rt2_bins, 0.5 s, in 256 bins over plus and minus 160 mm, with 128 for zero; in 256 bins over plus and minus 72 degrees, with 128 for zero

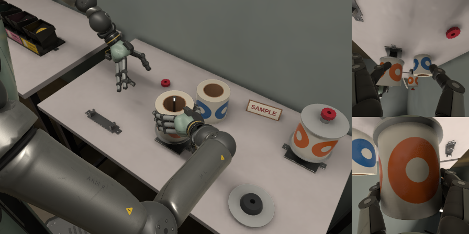R 512 7 960, 3 90 -44, -100 3 -2, 119, tips 0 -69 146, 23 67 147, 0 68 147, -23 68 147. L 478 249 959, 35 -53 -77, 83 55 0, 84, tips 0 52 145, 23 -101 131, 0 -50 146, -23 -102 129. Base. Camera 216 -582 1682, 30 59 -75, 90 -45 0

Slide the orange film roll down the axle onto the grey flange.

0 128 130 128 128 128 128 14 128 95 125 128 148 125 128 148 125 128 146 125 128 128 128 128 128 128 84 128 128 128 128 128 128 128 128 128 128 128 128 128 128 128
